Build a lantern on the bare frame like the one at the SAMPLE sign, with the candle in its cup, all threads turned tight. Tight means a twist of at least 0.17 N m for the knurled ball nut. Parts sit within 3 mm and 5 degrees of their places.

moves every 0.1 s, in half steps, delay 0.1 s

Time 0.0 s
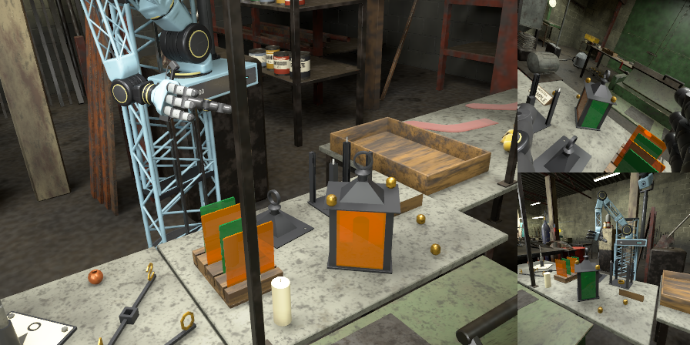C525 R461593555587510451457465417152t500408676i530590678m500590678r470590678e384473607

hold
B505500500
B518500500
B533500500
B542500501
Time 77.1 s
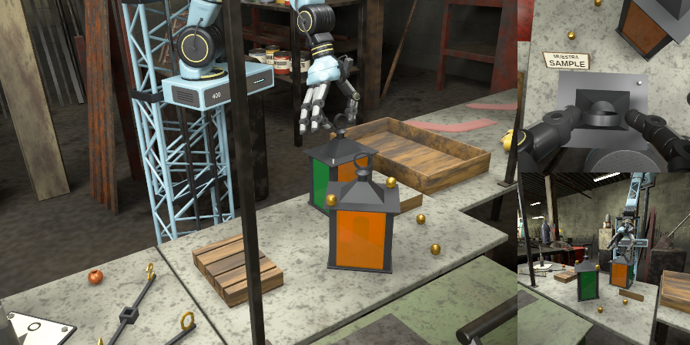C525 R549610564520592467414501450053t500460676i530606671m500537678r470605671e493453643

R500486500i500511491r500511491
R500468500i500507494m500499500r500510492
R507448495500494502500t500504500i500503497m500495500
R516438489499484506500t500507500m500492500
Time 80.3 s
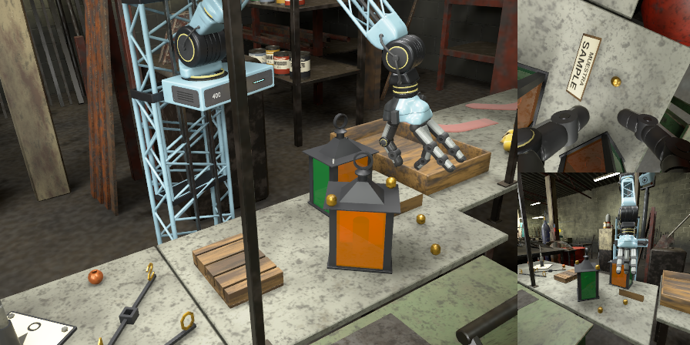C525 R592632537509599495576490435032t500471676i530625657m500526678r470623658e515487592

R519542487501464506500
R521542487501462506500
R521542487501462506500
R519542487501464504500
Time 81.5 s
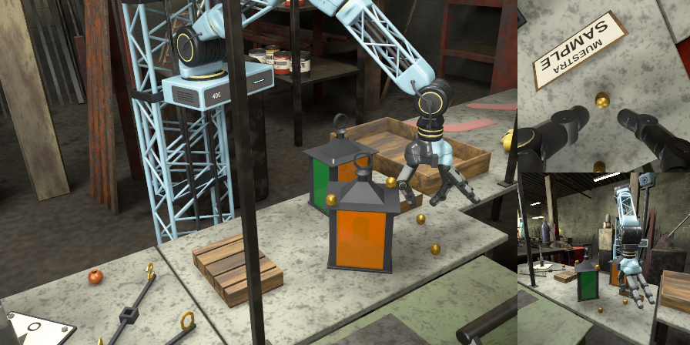C525 R601657531500600500600500494032t500471676i530625657m500526678r470623658e525513577

hold
R498508500
R498520498500502500500
R498534498
R498544498
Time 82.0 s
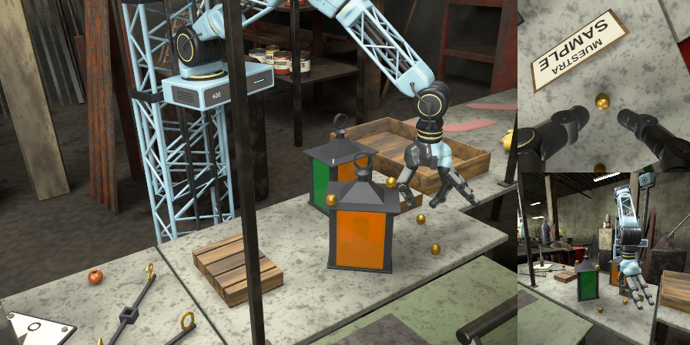C525 R601659531500600500600500493032t500471676i530625657m500526678r470623658e526515577

R498542500
R500534500t500502500m500499500
R500522500t500505500m500495500
R498514500t500506500m500494500
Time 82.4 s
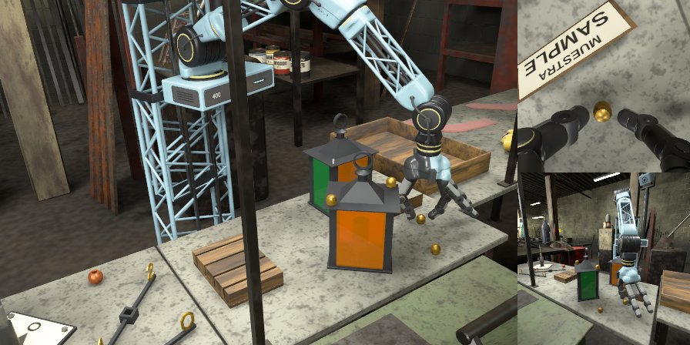C525 R601668531500600500600500493032t500471676i530625657m500526678r470623658e528520575

Rt500506500m500494500
R500500500t500506500m500494500
Rt500501499m500498499
Rt500504498i500498502m500493497r500500499
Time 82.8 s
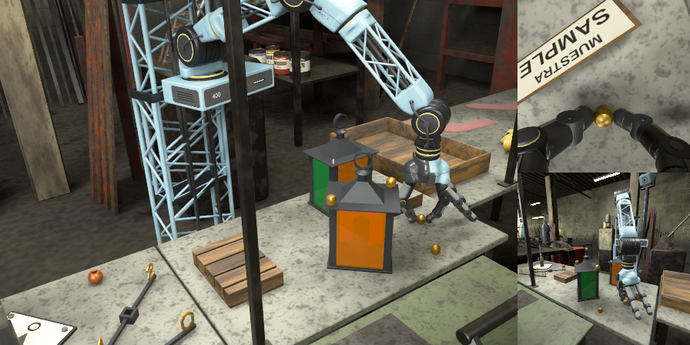C525 R601670531500600500600500493020t500477677i530625657m500521679r470623658e528522575

Rt500508497i500493506m500488495r500497503
Rt500510496i500493506m500485494r500493506
Ri500492506r500492506
Ri500492506r500492506
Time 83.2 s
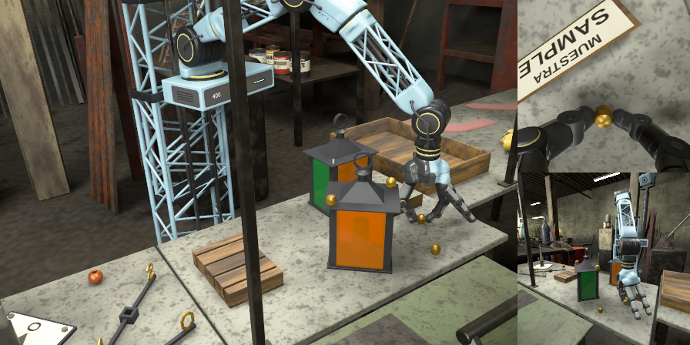C525 R601670531500600500600500493018t500478676i530618662m500519678r470618663e528522575

Rt500509497i500492506r500493505
R500486500i500492505r500493505
R500470500i500492505r500494504
R496446509500498500500i500492505r500497502e482460507
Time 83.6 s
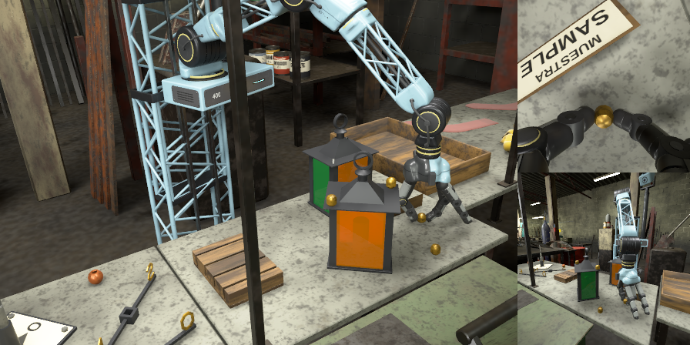C525 R601668531500600500600500493018t500478675i530608670m500519678r470608670e528521575

R492426523500492500500i500492505e475442514
R489414537500484500500e471428523
R489412551500478500500e470424531
R488414557500476500500e468424533
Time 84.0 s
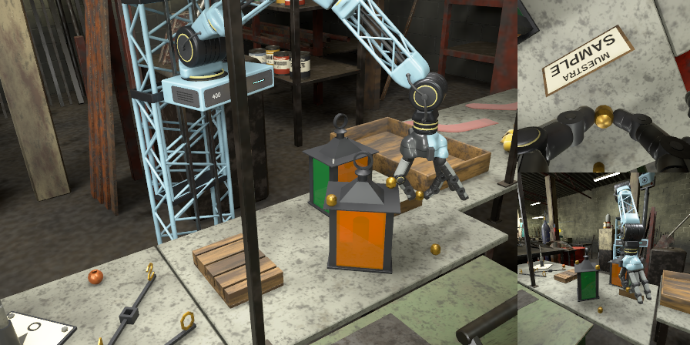C525 R599652537501600500600499501018t500478675i530600675m500519678r470606671e523509578

R485414558500476502500
R484414556500476502500
R485414558502474500500
R479416559502474500500
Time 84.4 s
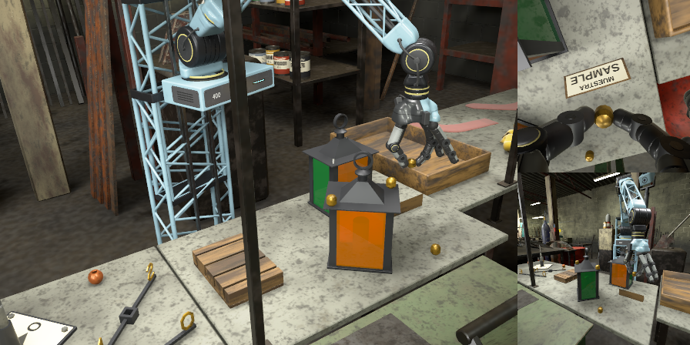C525 R596633549501600499598499520018t500478675i530599675m500519678r470606671e515492586

R473420560502474502500
R465426561502474502500
R458432564502472500500
R444442563502472500500
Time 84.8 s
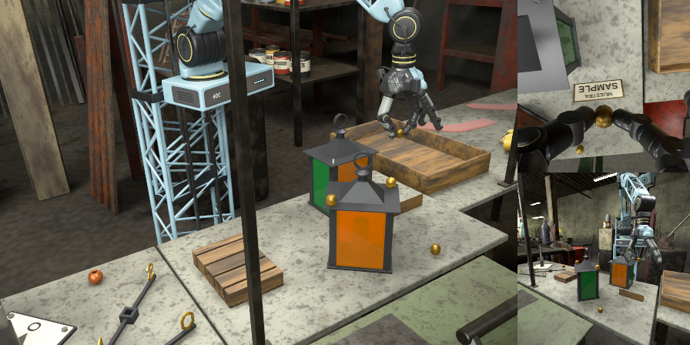C525 R590616562501600499592499539018t500478675i530599675m500519678r470606671e505477595

R430456561500472502500
R420476559500472502500
R413492553502474502500
R413506545502476502500
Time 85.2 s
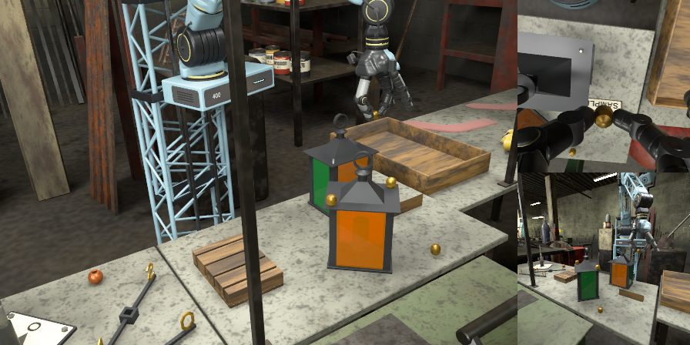C525 R574608575501600499582500558018t500478675i530599675m500519678r470606671e491465605

R420518538502476500500
R447532523502480500500
R477544504502488502500
R496548497502496502500
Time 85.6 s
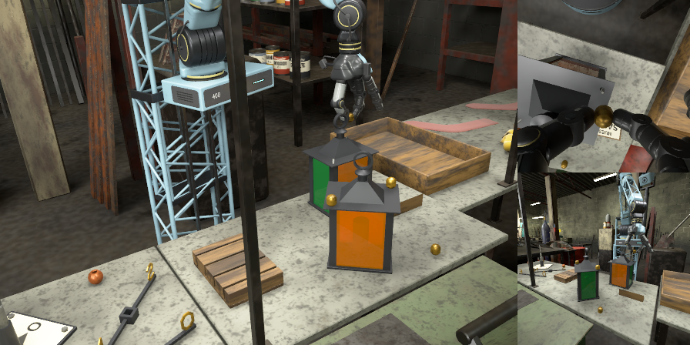C525 R560613582502600499571499570018t500478675i530599675m500519678r470606671e483459609

R502540498
R500524502
hold
hold
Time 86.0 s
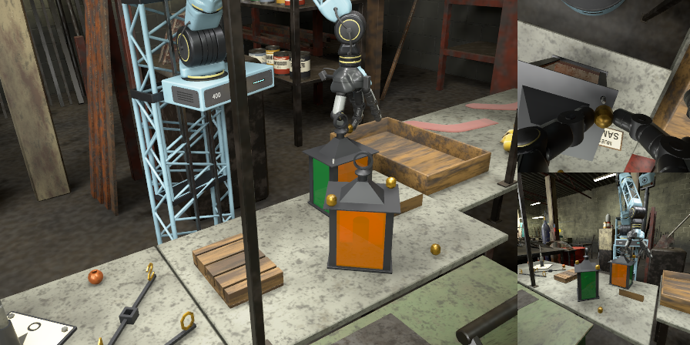C525 R559621582501600500571500571018t500478675i530599675m500519678r470606671e487463604

hold
R500500500
R498504500
R498506502
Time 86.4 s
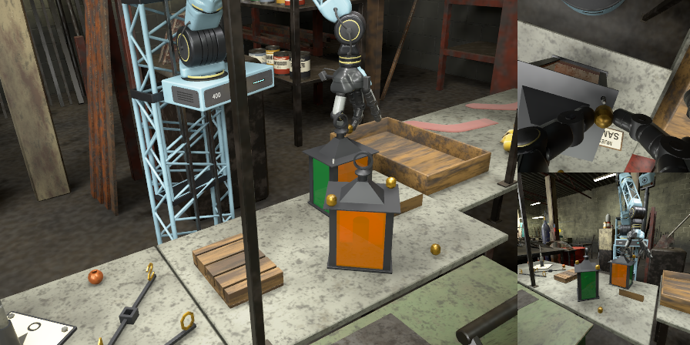C525 R559621582501600500571500571018t500478675i530599675m500519678r470606671e487463604

R497508504
R497508506
R497508504
R498508502
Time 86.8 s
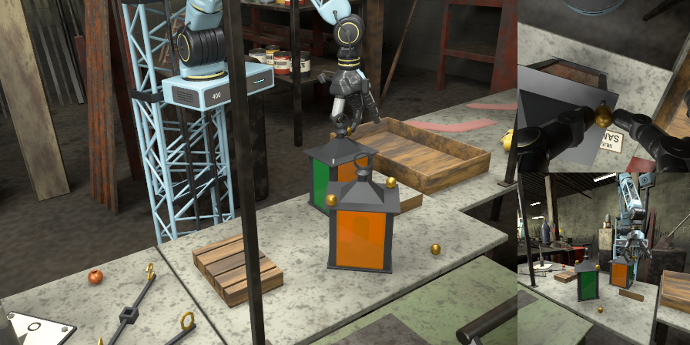C525 R559623582501600500571500571018t500478675i530599675m500519678r470606671e488464604

R498508500
R500508500
R500508500
R500508500
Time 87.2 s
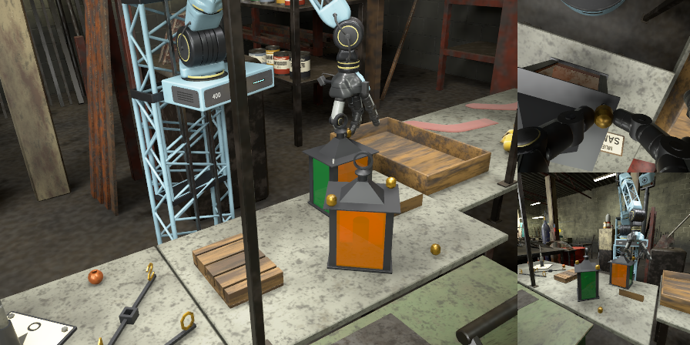C525 R559625582501600500571500571018t500478675i530599675m500519678r470606671e489464603

R500510500
R500508500
R500504500
R500498500
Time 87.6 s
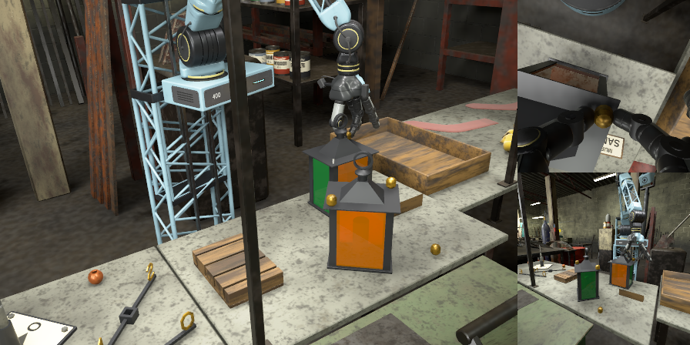C525 R559626583501600500571500571018t500478675i530599675m500519678r470606671e490465602

hold
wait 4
R500500498500524500500
R500500498500552500500
R500498500500576500500
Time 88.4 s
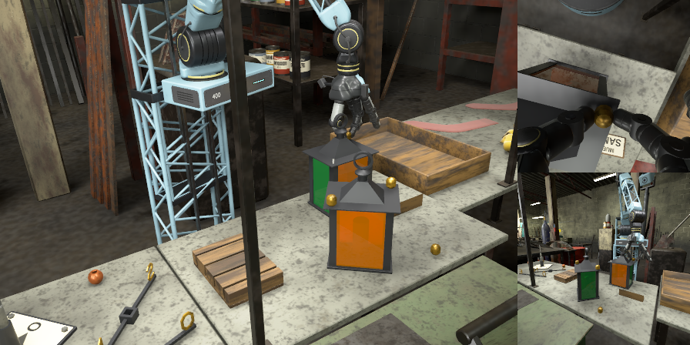C525 R559626583501600500575500566018t500478675i530599675m500519678r470606671e491465603

R500500498500594500500
R500500500500602500500
R500498500500604500500
R500500500500604500500
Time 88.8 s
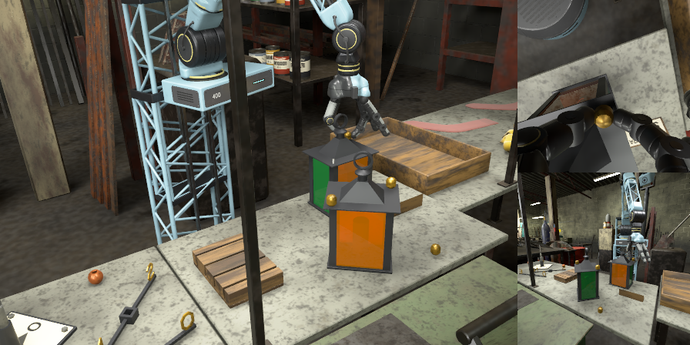C525 R559626583500600500600500505018t500478675i530599675m500519678r470606671e495464610

R500500500500604500500
R500500500500600500500
R502500500500592500500
R502498498500562500500
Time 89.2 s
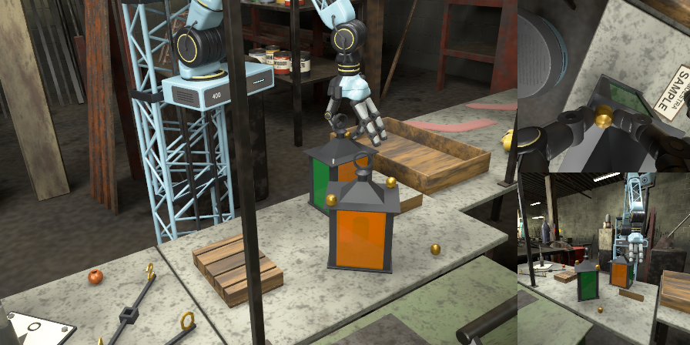C525 R558626583500600500574500433018t500478675i530599675m500519678r470606671e501463618

R500500500500526500500
R500500500
hold
Rt500508497m500487495
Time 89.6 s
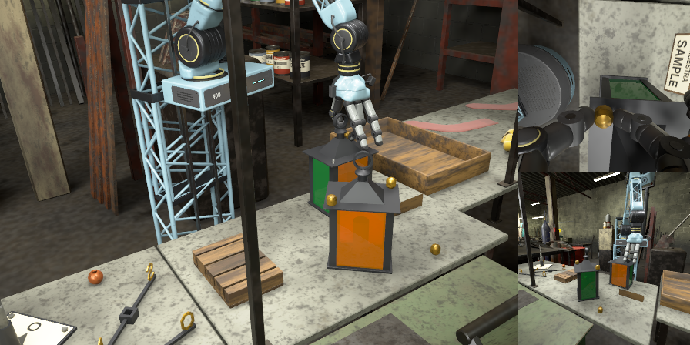C525 R559626582500600500551500414018t500478676i530599675m500519678r470606671e502463621

R500500500500488500500t500504499m500494498
R500500500500472500500t500499500m500500501
R500500500500444500500m500501500
R500500500500416500500t500499500
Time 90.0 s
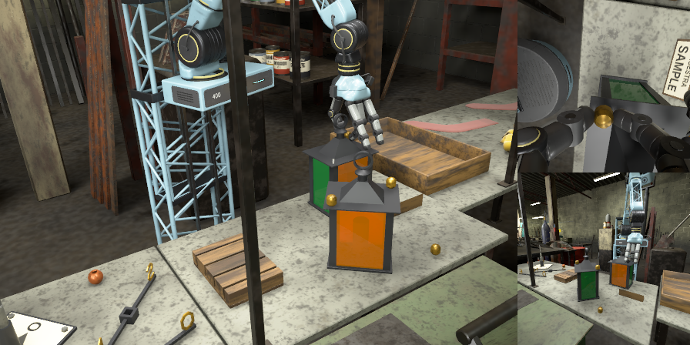C525 R559626582500600500560500420019t500477676i530599675m500520678r470606671e502463620

R500500500500400500500t500499500m500501499
R500500500500396500500t500498500m500501500
R500500500500396500500m500502500
R500500500500400500500m500501500
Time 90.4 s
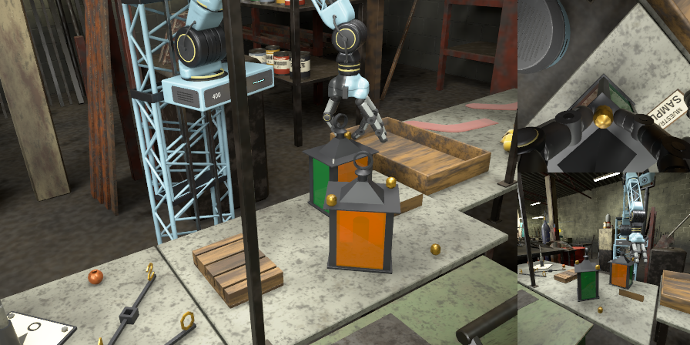C525 R559626583500600500598500478023t500475676i530599675m500522678r470606671e497463613

R498500500500402500500t500503500i500525482m500498500r500518486
R498500500500402500500t500502500m500498500
R500500500502416500500t500505499i500516488m500493498r500511491
R500500498502474500500t500501500i500507494m500499500r500505495
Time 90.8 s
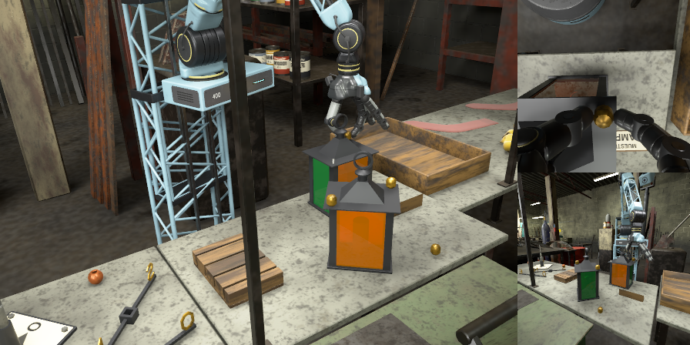C525 R559626583500600499585500552022t500476676i530617663m500521678r470619662e492464606

R500500498500534500500t500505498i500501500m500492497r500499500
R500500500500576500500t500509497i500495505m500485495r500493506
R500500502500596500500t500512496i500492506m500481493r500492506
R500500502500602500500i500492506m500483493r500492506
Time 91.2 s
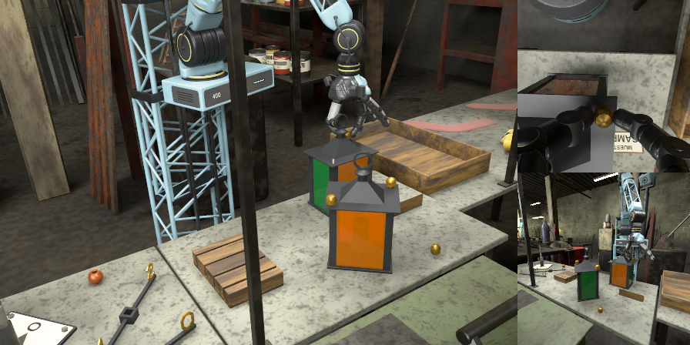C525 R559627583500600500591500541019t500477675i530622659m500520677r470620660e493464606

R500498502498604500500t500512496i500492506m500482493r500492506
R500498502498604500500i500492505m500483494r500492505
R500500502500602500500t500510497m500485495
R502500502500598500500t500504499i500501499m500494498r500500499
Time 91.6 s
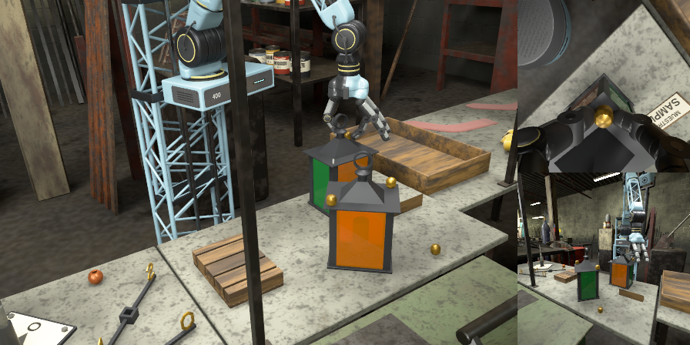C525 R558627582500600499593500464018t500478675i530611668m500519677r470610668e499463615

R502498500500592500500t500499500i500506496m500500499r500506496
R502498500500548500500m500501500
R502500500500494500500t500499500
R500500500500446500500m500501500
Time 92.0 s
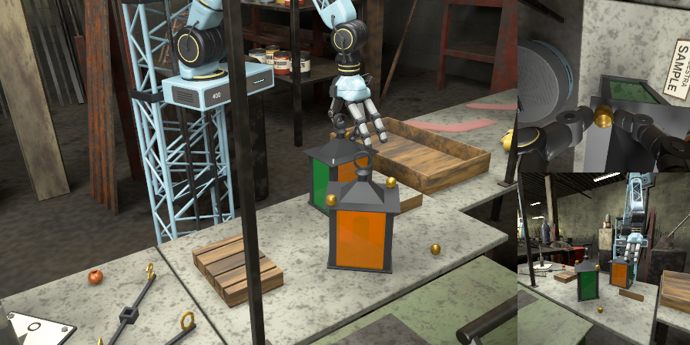C525 R559626583500600500556500417021t500476676i530613666m500521678r470612667e502463621

R498500500500412500500t500498500
R498500500500398500500
R498500498500396500500
R500500500500396500500
